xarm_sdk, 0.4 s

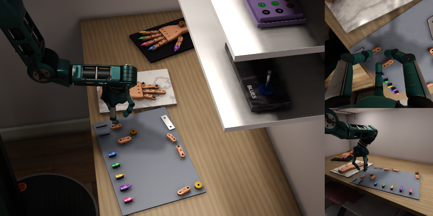R 389 6 74, 4 -1 -100, 62 -78 3, 33, tips 0 -25 153, 21 12 153, -21 12 153. Base. Camera 336 -1238 1389, 12 69 -72, 99 -16 0
arm.set_servo_cartesian([388.9, 5.8, 74.0, 178.3, -1.3, 38.4])
arm.set_gripper_position(188)
arm.move_thumb(0.0, -24.8, 152.5)
arm.move_index(21.0, 12.1, 152.7)
arm.move_middle(-21.5, 12.4, 152.5)
base.move(0.0, 0.0, 0.0)

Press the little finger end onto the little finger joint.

arm.set_servo_cartesian([387.0, 5.8, 51.9, 181.7, 3.5, 38.4])
arm.set_gripper_position(186)
arm.move_thumb(0.0, -24.3, 152.1)
arm.move_index(21.2, 12.1, 152.7)
arm.move_middle(-21.1, 12.1, 152.6)
base.move(0.2, 0.0, 0.0)
